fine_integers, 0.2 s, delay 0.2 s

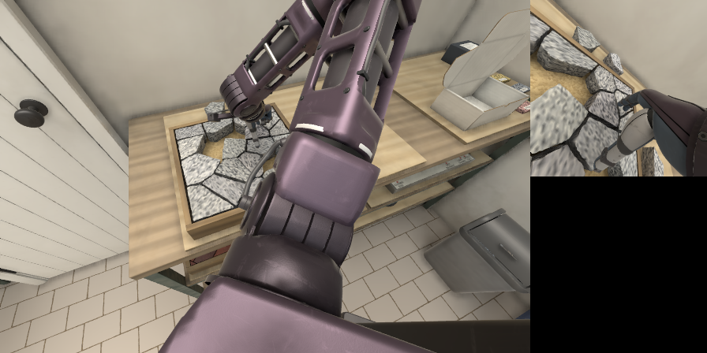R 226 -495 105, -19 -4 -98, 23 -97 -1, 81, tips 13 -11 103, 20 89 104, 5 90 105, -9 34 52, -18 33 49. Base. Head -72 54. Camera 72 -72 506, 18 -56 -81, -95 -30 0
22644,-49531,10509,30881,3619,-3052,8060,1272,-1070,10318,2021,8870,10433,521,8977,10507,-865,3419,5208,-1830,3311,4876,0,0,0,-12610,9407

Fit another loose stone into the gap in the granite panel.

26816,-56558,10680,30778,5471,-2191,8060,1284,-1074,10337,2013,8864,10478,511,8971,10581,-863,3422,5517,-1748,3265,4946,-1,1,0,-12604,9407
